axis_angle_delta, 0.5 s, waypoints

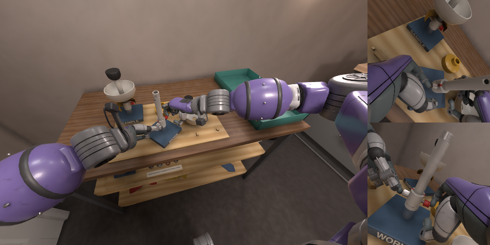R 537 -128 72, 24 33 -91, 80 47 38, 16, tips 17 25 106, 17 69 108, 6 44 74, -10 40 66. L 494 -56 98, 18 -89 -41, -71 -41 58, 16, tips 15 -25 124, 15 -68 125, 7 -44 74, -10 -40 66. Base. Head -24 47. Camera 177 -32 447, 62 -27 -73, -40 -92 0

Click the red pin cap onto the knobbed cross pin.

right position: -0.3 0.5 0.0; rotation: 0.31 0.17 0.94 0.2; gripper: 1.6; thumb: 0.0 0.0 0.0; index: 0.0 0.0 0.0; middle: 0.0 0.0 0.0; ring: 0.0 0.1 0.0
left position: 0.3 -0.5 0.1; rotation: -0.32 -0.29 0.90 0.4; thumb: 0.0 0.0 0.0; index: 0.0 0.0 0.0; middle: 0.0 0.0 -0.1; ring: 0.0 0.0 0.0
base: 0.0 0.0 0.0
